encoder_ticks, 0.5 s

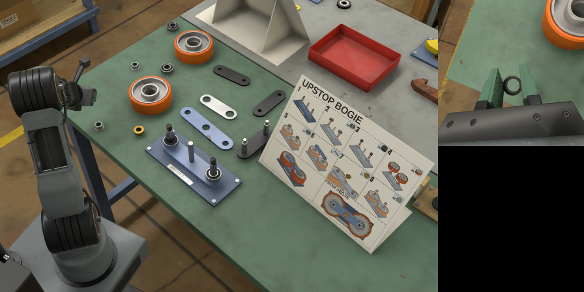R joints -43 26 115 -94 22 -62, 489 312 105, 69 15 -70, 21 -98 -1, 27. Torso joints 505. Base. Camera -301 -586 1229, 55 30 -78, 48 -88 0
1553,2345,3351,980,2294,1340,27,505,0,0,2048

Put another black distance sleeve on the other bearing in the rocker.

1665,2207,3520,921,2310,1416,16,505,0,0,2048
